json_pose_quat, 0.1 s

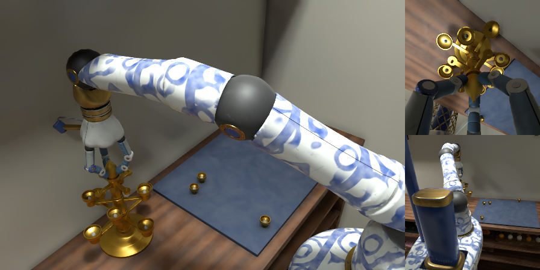R 637 185 239, 0 0 -100, 8 -100 0, 19, tips 0 -16 146, 18 7 146, -14 12 146. Base. Camera 58 525 802, 53 -60 -60, -77 -64 -3
{"arm": {"position": [0.637, 0.185, 0.239], "rotation": [0.001, 0.999, 0.041, 0.002], "gripper": 0.019, "thumb": [0.000, -0.016, 0.146], "index": [0.018, 0.007, 0.146], "middle": [-0.014, 0.012, 0.146]}, "base": [0.000, 0.000, 0.000]}

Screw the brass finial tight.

{"arm": {"rotation": [0.001, 0.999, 0.038, 0.002], "gripper": 0.017, "thumb": [0.000, -0.017, 0.146], "index": [0.018, 0.008, 0.146]}}
